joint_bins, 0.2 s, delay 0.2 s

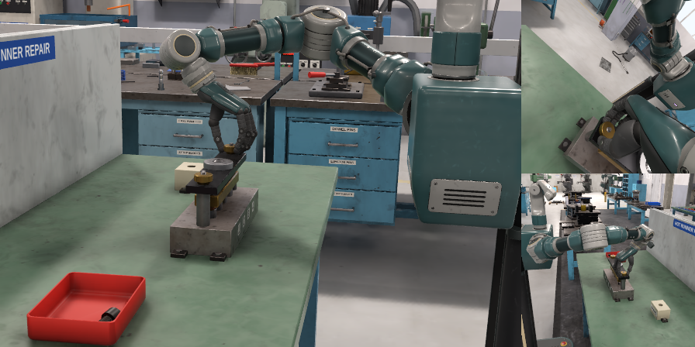R joints 119 43 -121 86 131 -114 -149, 463 -244 141, 0 1 -100, -99 -12 0, 23, tips 16 28 124, 21 66 125, 4 67 125, -12 61 122, -28 63 110. Torso joints 574. Base. Camera 172 1201 450, 15 -96 -24, -99 -16 2

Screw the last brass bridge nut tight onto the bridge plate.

133 143 123 128 150 153 188 21 128 129 128 128 127 128 128 127 128 128 127 128 128 127 128 128 128 128 128
